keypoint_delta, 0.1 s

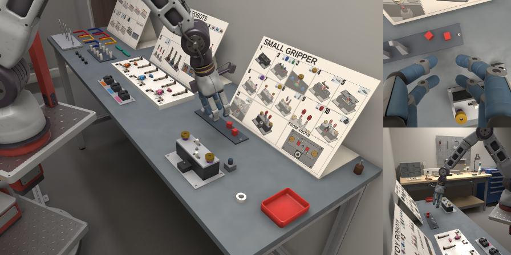R 76 509 830, 27 96 10, 36 -1 -93, 27, tips 19 -22 147, 18 21 146, -18 21 147, -18 -21 147. Camera 619, 0 56 83, 100 0 0

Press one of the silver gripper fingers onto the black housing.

R505501564495498513510498510t500500500i500500500m500500500r500500500
